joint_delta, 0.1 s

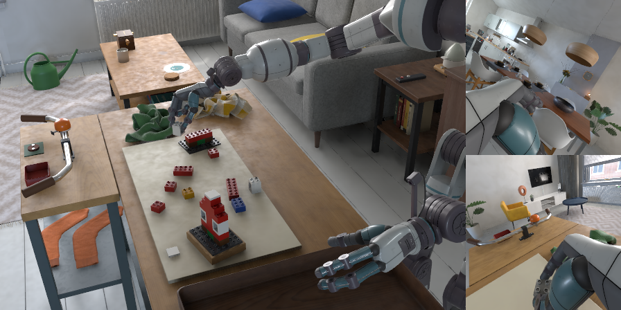R joints -24 52 37 93 44 -36 76, 475 -833 117, 61 22 -76, 31 -95 -2, 14, tips 21 34 153, 23 81 155, 9 56 79. L joints 28 25 -17 113 12 -41 83, 762 120 288, 57 -72 -39, -82 -53 -22, 119, tips 21 14 152, 30 -130 154, 6 -130 154. Torso joints 547. Base. Camera 1413 649 1030, -53 -67 -52, -77 64 -4

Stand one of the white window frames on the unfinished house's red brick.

R551436510549352404609486t501512497i502488497m500499501 Lt500500500 B500500500
